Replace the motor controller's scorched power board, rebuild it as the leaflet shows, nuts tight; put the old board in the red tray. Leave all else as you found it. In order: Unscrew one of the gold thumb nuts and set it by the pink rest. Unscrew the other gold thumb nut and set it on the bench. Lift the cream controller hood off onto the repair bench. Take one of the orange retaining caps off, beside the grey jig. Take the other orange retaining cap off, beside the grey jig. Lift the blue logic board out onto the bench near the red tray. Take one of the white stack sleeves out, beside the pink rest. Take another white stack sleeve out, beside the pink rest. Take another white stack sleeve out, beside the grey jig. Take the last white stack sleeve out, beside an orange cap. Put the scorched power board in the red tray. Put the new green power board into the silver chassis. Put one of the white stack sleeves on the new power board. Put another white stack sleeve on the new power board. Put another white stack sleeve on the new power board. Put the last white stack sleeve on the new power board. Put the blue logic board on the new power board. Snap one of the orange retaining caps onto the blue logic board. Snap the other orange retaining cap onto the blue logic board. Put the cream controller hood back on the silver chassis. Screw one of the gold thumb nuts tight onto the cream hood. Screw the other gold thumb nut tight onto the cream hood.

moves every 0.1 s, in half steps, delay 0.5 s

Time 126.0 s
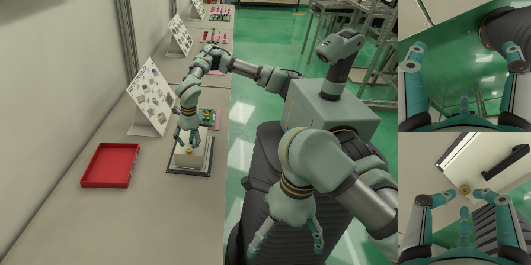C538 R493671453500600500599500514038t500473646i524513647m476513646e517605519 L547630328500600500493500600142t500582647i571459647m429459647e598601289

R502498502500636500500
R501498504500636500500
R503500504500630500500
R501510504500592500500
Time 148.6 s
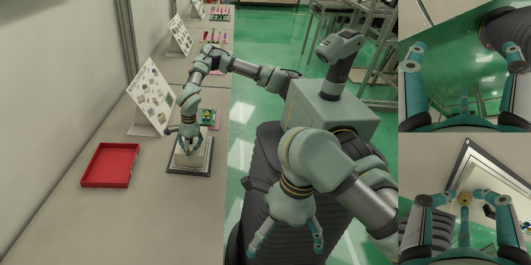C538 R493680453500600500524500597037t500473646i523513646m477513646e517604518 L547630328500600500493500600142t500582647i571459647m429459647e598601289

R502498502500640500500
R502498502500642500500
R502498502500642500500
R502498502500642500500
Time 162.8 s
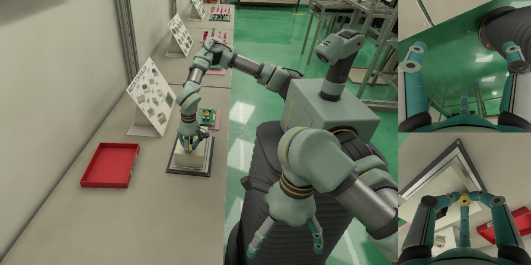C538 R493679453500600500406500466020t500482646i516509646m484509645e518597515 L547630328500600500493500600142t500582647i571459647m429459647e598601289

R498466462500530500500
R495490446500538500500
R494514438500544500500
R493526434500548500500
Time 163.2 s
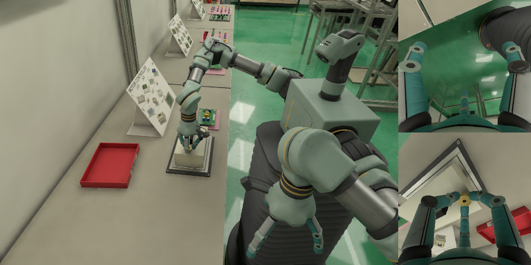C538 R493678453500600500406500466020t500482646i516508646m484509645e518596515 L547630328500600500493500600142t500582647i571459647m429459647e598601289

R495530436500548500500
R495530436498548502500t500516492i480487487m519490489e481524434
R496530438498548502500i481488488m517491490
R496530438498548502500t500518491i479486486m520489488
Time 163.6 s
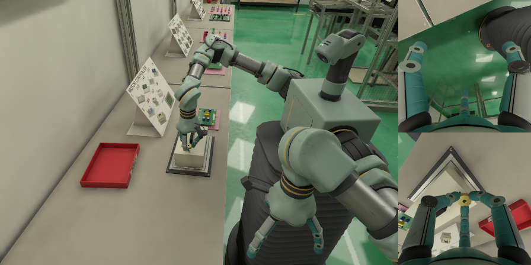C538 R493672448500600500402500480020t500482646i516508646m484509645e518593511 L547630328500600500493500600142t500582647i571459647m429459647e598601289

R495530436500546500500t500516492i480487487m519490489
R493530436500546500500t500515492i481488488m517491490
R493530436500546500500
R495532436498548500500
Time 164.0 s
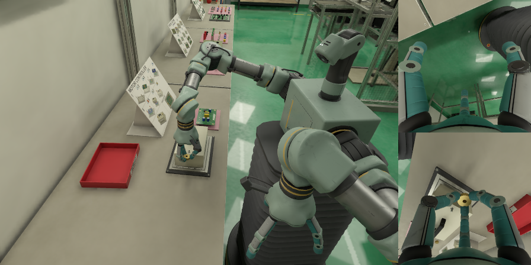C538 R491677437501600500400501508020t500482646i516508646m484509645e514597500 L547631328500600500493500600142t500582647i571459647m429459647e598601289

R496534438498548502500t500515493
R496536442498548502500
R496544452500546502500i482487488
R498554464500546500500t500516492i480486487m519490489
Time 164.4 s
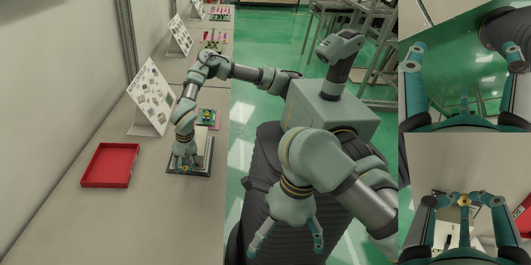C538 R490683425500600500406500535020t500482646i516509646m484509645e512601489 L547630328500600500493500600142t500582647i571459647m429459647e598601289

R501562480500544500500t500515492i482487488m517490490
R500564490498540500500
R502552498498528502500
R502536502
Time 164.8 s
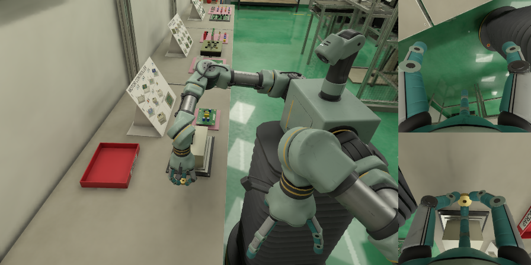C538 R489689415500600500420500560020t500482646i516509646m484509645e511607478 L547630328500600500493500600142t500582647i571459647m429459647e598601289

R503518504
hold
R502500502
hold
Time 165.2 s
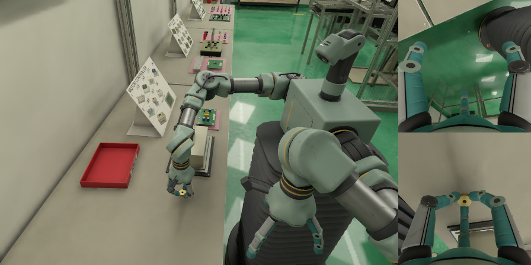C538 R488699409500600500438500578020t500482646i516509646m484509645e510616472 L547630328500600500493500600142t500582647i571459647m429459647e598601289

hold
Rt500508497i490493495m509495496
Rt500499500i499500500m501500500
Rt500498500i501501500m499501500
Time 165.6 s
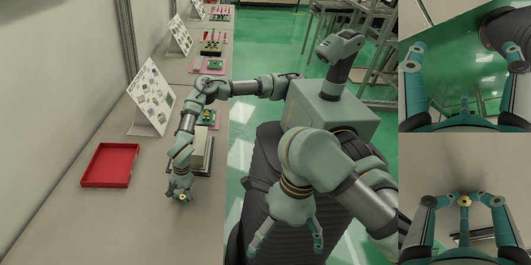C538 R488704409500600500443500582020t500482646i515509646m484509645e510619472 L547630328500600500493500600142t500582647i571459647m429459647e598601289

Rt500498500i502501500m498501500
Rt500497500i503501500m497502500
Rt500494500i506503500m495503500
Ri506503500
Rt500496500m497502500
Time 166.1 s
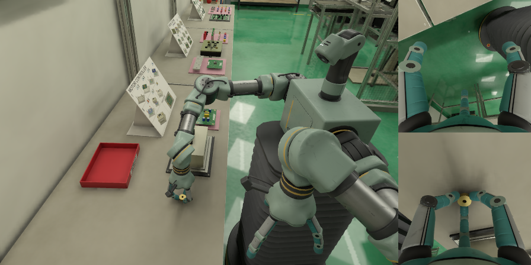C538 R488704409500600500443500582023t500480646i516510646m482509646e510619472 L547630328500600500493500600142t500582647i571459647m429459647e598601289

Rm498502500
hold
hold
hold
R502490502
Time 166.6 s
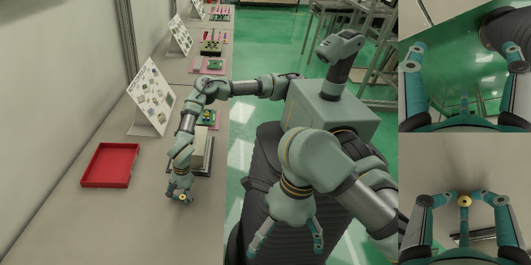C538 R488704409500600500443500582035t500474646i522512646m478512646e510619472 L547630328500600500493500600142t500582647i571459647m429459647e598601289

R502480502
R502464502500506500500
R503448504500514500500
R503438504500526500500
R503436504500536500500
R503438506500544500500
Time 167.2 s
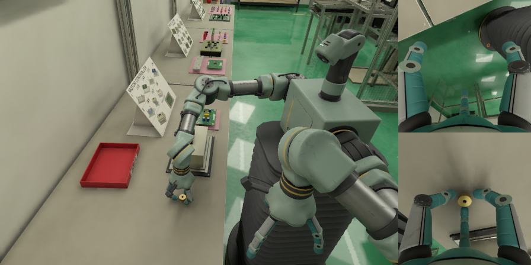C538 R488704409500600500443500582039t500473646i524514646m476514646e510619472 L547630328500600500493500600142t500582647i571459647m429459647e598601289

R504440513500546498500
R504444526500548500500
R504452538500548500500
R508460545500548500500
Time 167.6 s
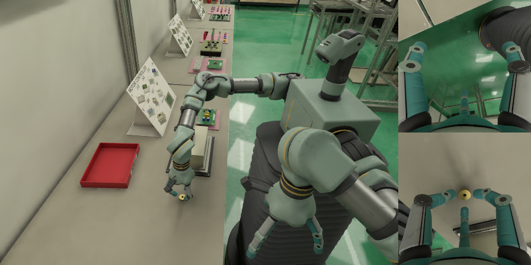C538 R488697409500600500449500586039t500473646i524514646m476514646e510614472 L547630328500600500493500600142t500582647i571459647m429459647e598601289

R507470554500548500500
R510476557500546500500
R508480560500546500500
R508480560500546500500
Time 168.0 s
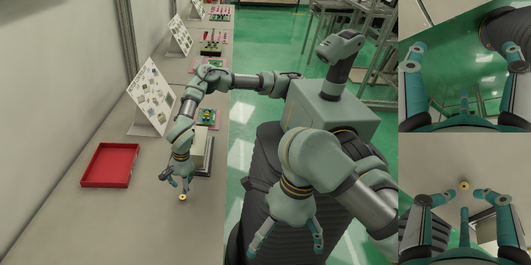C538 R488687411500600500473500596039t500473646i524514646m476514646e511608475 L547630328500600500493500600142t500582647i571459647m429459647e598601289

R508480560500548500500
R510482559500548500500
R510482559500548498500
R510480559500548498500
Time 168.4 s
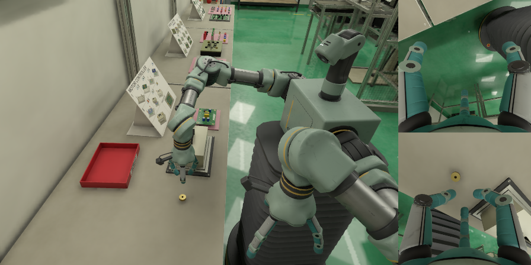C538 R489682419500600500500500600039t500473646i524514646m476514646e511604484 L547630328500600500493500600142t500582647i571459647m429459647e598601289

R508480560500548500500
R508480560500546500500
R508480560500546500500
R510480559500546500500
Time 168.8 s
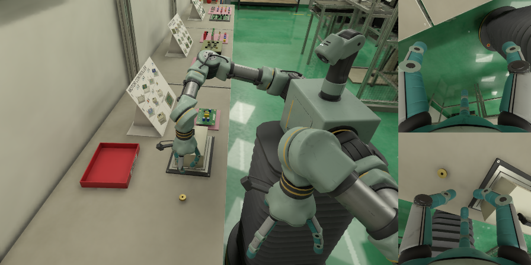C538 R490679428499600500528500596039t500473646i524514646m476514646e512602494 L547630328500600500493500600142t500582647i571459647m429459647e598601289

R510480559500548500500
R510482559500548500500
R508482560500548500500
R508482560500546500500
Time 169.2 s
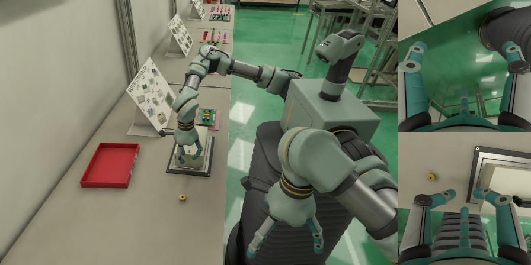C538 R491676438500600500553500585039t500473646i524514646m476514646e514600503 L547630328500600500493500600142t500582647i571459647m429459647e598601289

R508480560500546500500
R510480559500548500500
R508480560500548500500
R508482560500548498500
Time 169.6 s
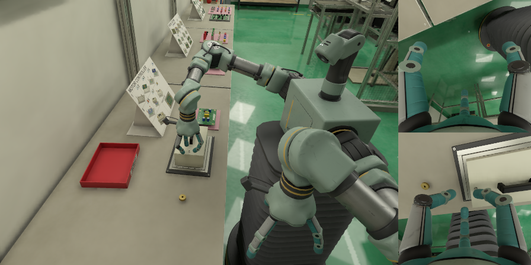C538 R492673448500600500575501567039t500473646i524514646m476514646e517599513 L547630328500600500493500600142t500582647i571459647m429459647e598601289

R508482560500546498500
R510482559500548498500
R510482559500546500500
R509490555502546500500
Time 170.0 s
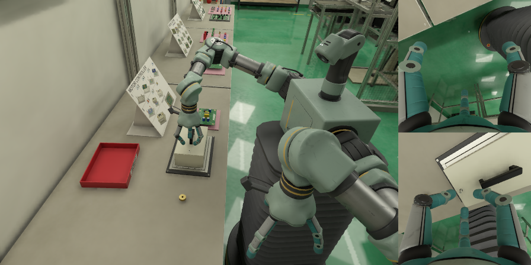C538 R494670458499600500590501544039t500473646i524514646m476514646e520598522 L547630328500600500493500600142t500582647i571459647m429459647e598601289

R506504548502542500500
R506512536502532500500
R503510520500520500500
hold
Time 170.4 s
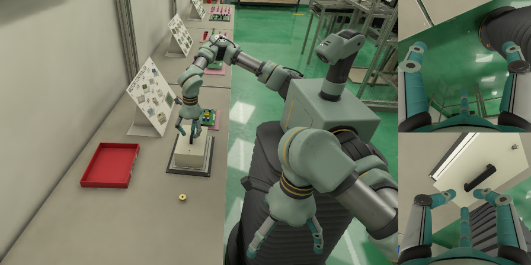C538 R495667467500600499599500517039t500473646i524514646m476514646e525597531 L547630328500600500493500600142t500582647i571459647m429459647e598601289

hold
hold
hold
hold
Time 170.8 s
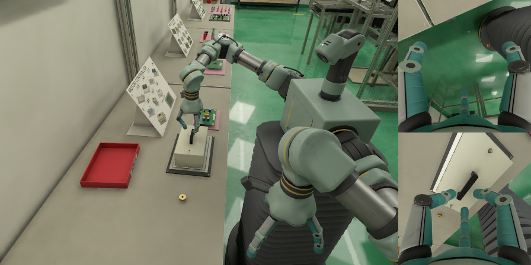C538 R496667476500600500600500492039t500473646i524514646m476514646e529598537 L547630328500600500493500600142t500582647i571459647m429459647e598601289

hold
R506510501
R511524502500498500500
R512538502
R509544503
R506540501
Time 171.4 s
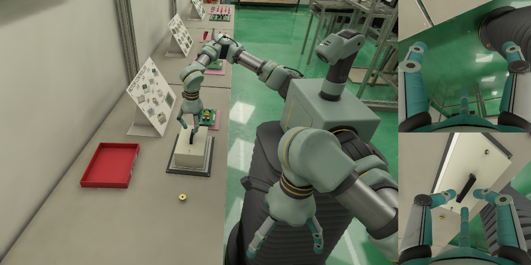C538 R496668476500600500599500488039t500473646i524514646m476514646e529599538 L547630328500600500493500600142t500582647i571459647m429459647e598601289

R504532501
R502520502
hold
hold
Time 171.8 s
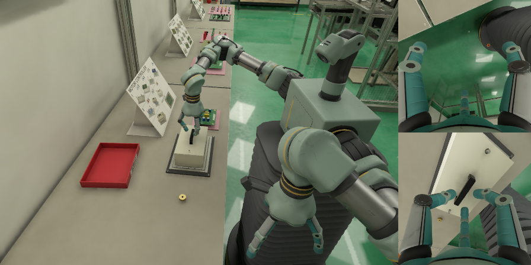C538 R497672476500600500599500489039t500473646i524514646m476514646e529601538 L547630328500600500493500600142t500582647i571459647m429459647e598601289

hold
Rt500503500i497498500m503499500
Rt500511500i490495500m509495500
Ri490495500m509495500
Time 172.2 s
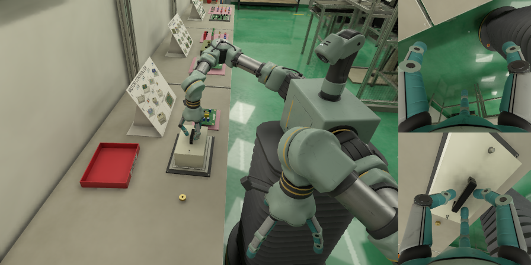C538 R497678476500600500599500489039t500473646i524514646m476514646e528605538 L547630328500600500493500600142t500582647i571459647m429459647e598601289

Ri494497500m507496500
Rt500504498i494496497m506496497
Rt500510495i487492492m513492493
Rt500517491i479487486m520488487
Rt500517491i482488488m517489489
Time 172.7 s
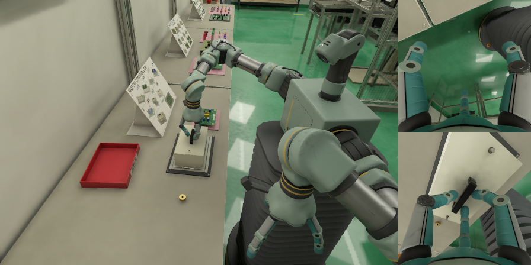C538 R497678476500600500599500489027t500479646i519511647m481512646e528605538 L547630328500600500493500600142t500582647i571459647m429459647e598601289

R502494502t500520490i488488492m512489492
R502484502i491488493m509489493
R502472502i491487493m509488493
R502460502m509487492
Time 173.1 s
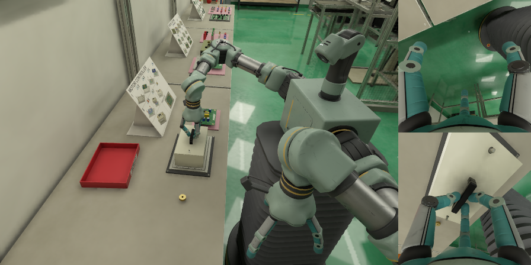C538 R497678476500600500599500489013t500483646i510508644m489508644e528605538 L547630328500600500493500600142t500582647i571459647m429459647e598601289

R502448502t500520489i492486492m508487492
R502424502
R502398502
R502376502t500519489i493485492m507486492
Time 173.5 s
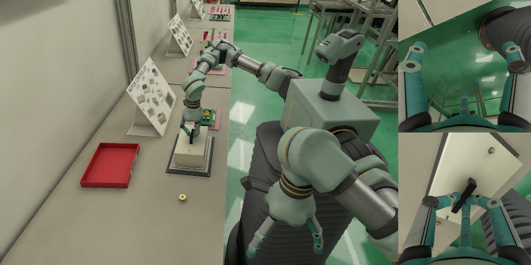C538 R497677476500600500599500489009t500483646i506508643m493508643e528605538 L547630328500600500493500600142t500582647i571459647m429459647e598601289

R503372508
R508392537t500520489i494485493m507486493
R512424573
R516466609i495485494m506486494
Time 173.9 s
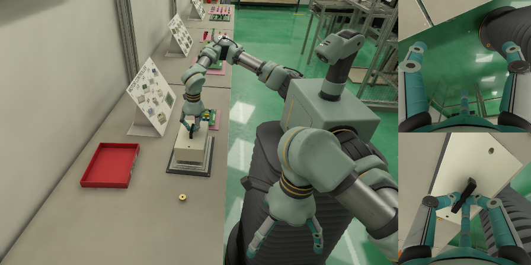C538 R497668477500600500599500489008t500483646i506507643m493507643e529601539 L547630328500600500493500600142t500582647i571459647m429459647e598601289

R519498629e570512578
R521516636e574524579
R521522636t500521488i496485493m505486493e575530575
R520522634e574536569
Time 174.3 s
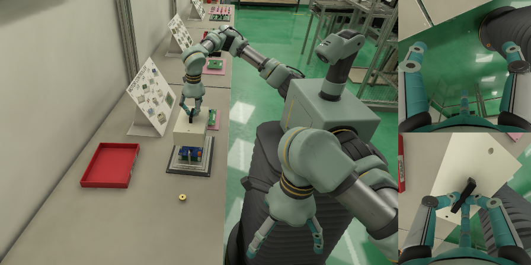C538 R497649479500600500599500489008t500482646i506507643m493506643e534590539 L547630328500600500493500600142t500582647i571459647m429459647e598601289

R520522632i497485494m504486494e573538563
R520522632
R520522632
R520522634t500522487i498485494m502486494
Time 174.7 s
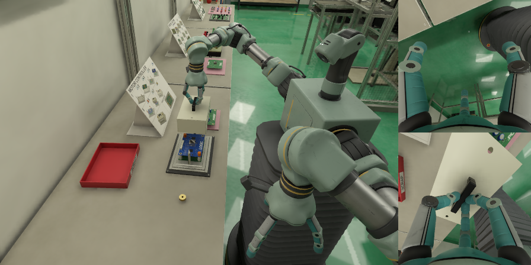C538 R500648500500600499599500489008t500482646i507506643m493506643e546591551 L547630328500600500493500600142t500582647i571459647m429459647e598601289

R520522634
R520522634
R520520632e549550526
R520520632e542550521
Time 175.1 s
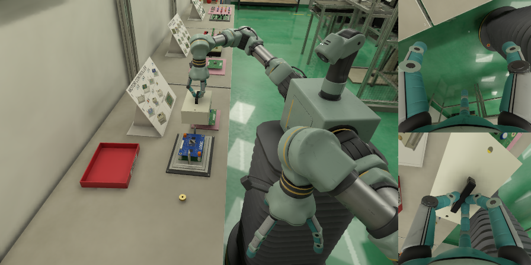C538 R503653523500600499599500489008t500482646i507506643m493506643e559597563 L547630328500600500493500600142t500582647i571459647m429459647e598601289

R520520632
R520520632
R520520632
R520520632
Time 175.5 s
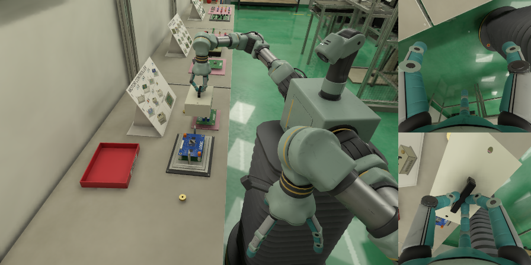C538 R506657546500600499599500489009t500482646i507506643m492506643e571605570 L547630328500600500493500600142t500582647i571459647m429459647e598601289

R520520632
R520520632t500523487i499485495m502486495
R518522631
R518538621
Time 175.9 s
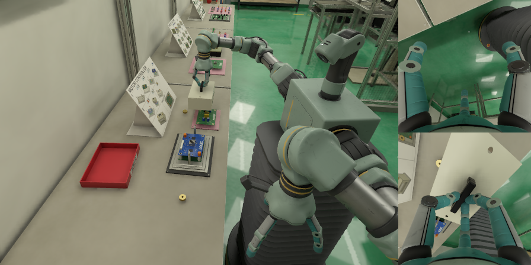C538 R509661568500600499599500489009t500482646i507506643m492506643e578613574 L547630328500600500493500600142t500582647i571459647m429459647e598601289

R515556603
R511572567
R506576534
R499560508
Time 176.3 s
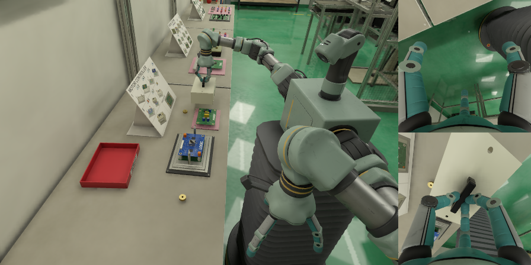C538 R513666591500600499599500489009t500482646i507506643m492506643e580616575 L547630328500600500493500600142t500582647i571459647m429459647e598601289

R500540500
hold
hold
R501500496
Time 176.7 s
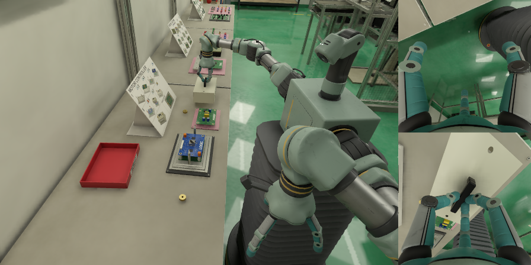C538 R515676607501600499599499489009t500482646i507506643m492506643e577617574 L547630328500600500493500600142t500582647i571459647m429459647e598601289

hold
hold
R502496500
hold
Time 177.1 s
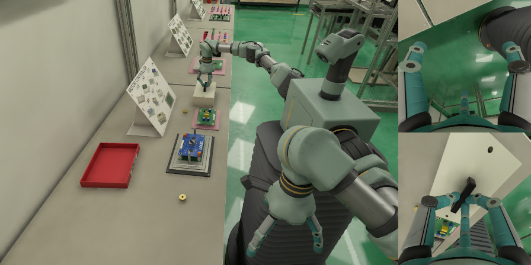C538 R515683608500600500599500489009t500482646i507506643m492506643e576619574 L547630328500600500493500600142t500582647i571459647m429459647e598601289

hold
R502496498
hold
hold
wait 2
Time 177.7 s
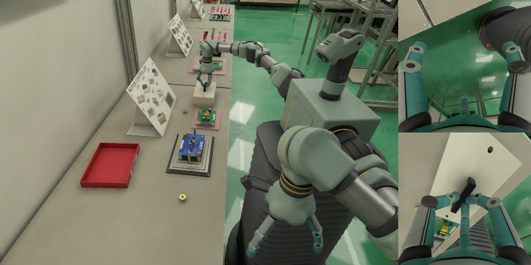C538 R515683608500600500599500489009t500482646i507506643m492506643e576619574 L547630328500600500493500600142t500582647i571459647m429459647e598601289

Ri497487495m503488495
R502498498t500511495i498495498m502495498
R501500496t500499500i501500500m499500500
Rt500498500i502500500m498500500
Rt500497500i503501500m497501500
R502500498t500497500i504501500m496501500
Rt500492500i512505502m488505502
Rt500494500i516506503m485506503
hold
Ri506503502m494503502
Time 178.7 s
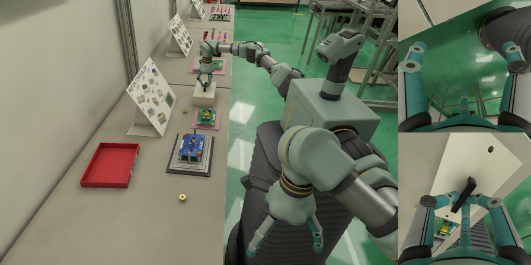C538 R515683608500600500599500489012t500480646i508508643m492507643e576619574 L547630328500600500493500600142t500582647i571459647m429459647e598601289

Ri502501501m498501501
hold
hold
R502490498
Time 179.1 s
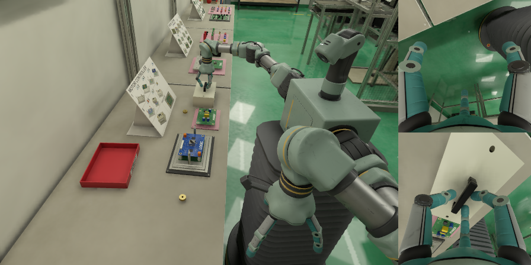C538 R514684608500600500599500489034t500473646i520512645m480512645e576619574 L547630328500600500493500600142t500582647i571459647m429459647e598601289

R502480498
R501456494
R502434488
R500428462
R497442423
R496466391
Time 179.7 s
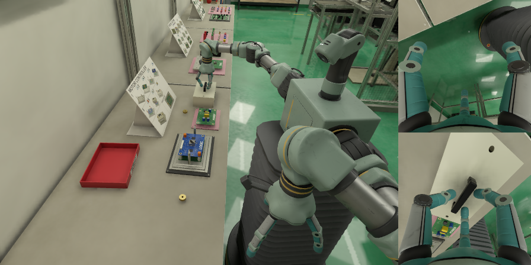C538 R515683608500600500599500489040t500472646i524514647m476514646e576619574 L547630328500600500493500600142t500582647i571459647m429459647e598601289

R495484373
R494494367
R494500365
R493502363
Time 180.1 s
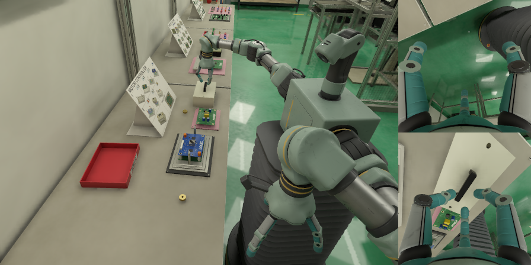C538 R514674605500600500599500489040t500472646i524514647m476514646e577617574 L547630328500600500493500600142t500582647i571459647m429459647e598601289

R493502363
R494500365
R494500365
R494500365e457474487
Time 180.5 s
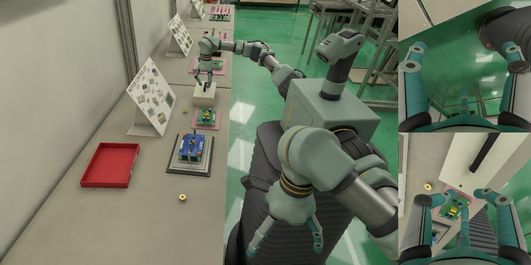C538 R513671584500600501599500489040t500472646i524514647m476514646e582619575 L547630328500600500493500600142t500582647i571459647m429459647e598601289

R494500365e451468484
R494500365
R494500367
R494500367
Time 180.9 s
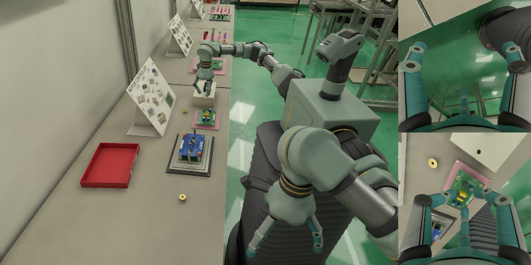C538 R511672561500600501599500489040t500472646i524514647m476514646e581619575 L547630328500600500493500600142t500582647i571459647m429459647e598601289

R494500365
R494500365
R494500365
R494500367e407476439
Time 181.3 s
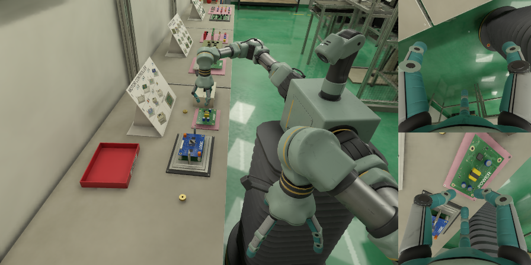C538 R510672538500600501599500489040t500472646i524514647m476514646e573614572 L547630328500600500493500600142t500582647i571459647m429459647e598601289

R494502367
R494502367
R494502367
R494500367
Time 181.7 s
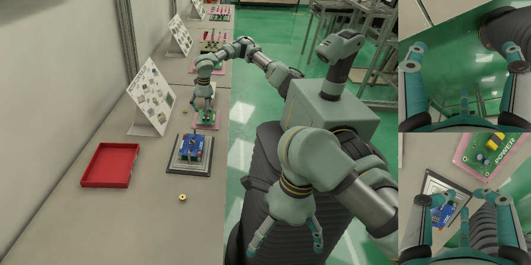C538 R508673516500600501599500489040t500472646i524514647m476514646e560610566 L547630328500600500493500600142t500582647i571459647m429459647e598601289

R494500367
R494502369
R495506373
R495514395
